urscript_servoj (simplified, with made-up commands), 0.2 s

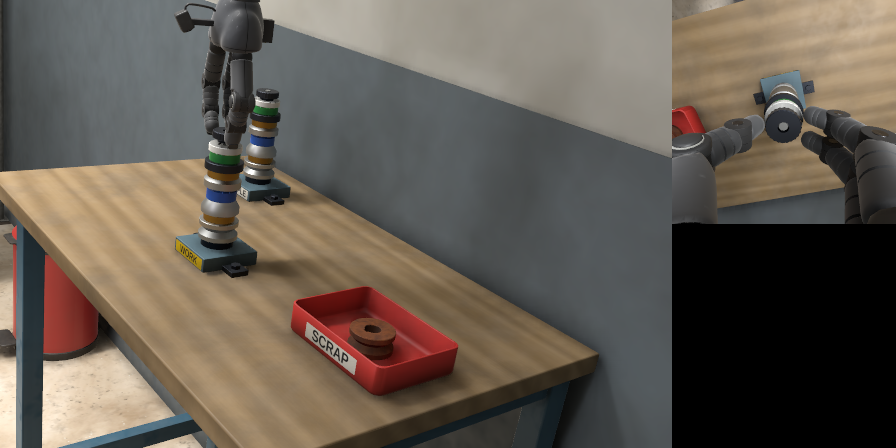R joints 136 0 -119 85 -66 48 92, 742 163 202, 0 0 -100, 14 99 0, 41, tips 0 -33 177, 15 30 178, -15 31 178. Torso joints 448. Camera 303 -885 497, 49 80 -35, 87 -47 14
servoj([2.3702, -0.0063, -2.0718, 1.4898, -1.1438, 0.8344, 1.6135])
rq_move(186)
set_thumb([0.000, -0.033, 0.177])
set_index([0.015, 0.030, 0.178])
set_middle([-0.015, 0.031, 0.178])
set_torso([0.448])

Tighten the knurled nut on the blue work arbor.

servoj([2.4204, -0.0249, -2.1433, 1.5151, -1.0277, 0.8694, 1.1962])
rq_move(184)
set_index([0.015, 0.032, 0.178])
